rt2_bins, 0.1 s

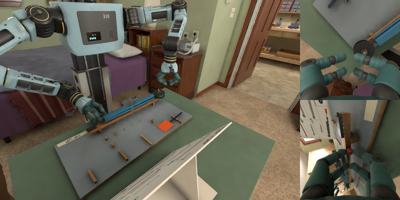R 353 -166 825, 82 35 -44, -48 1 -88, 14, tips 19 -15 131, 19 15 131, -19 9 128, -19 -9 128. L 415 206 897, 0 1 -100, -66 -75 0, 13, tips 19 14 109, 19 -14 109, -19 -15 109, -19 15 109. Base. Camera 883 -379 1274, -60 58 -54, 68 73 3

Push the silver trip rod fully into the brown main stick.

0 127 127 128 128 128 128 223 128 128 128 128 128 128 128 128 128 128 128 128 128 128 128 128 128 128 226 128 128 128 128 128 128 128 128 128 128 128 128 128 128 128
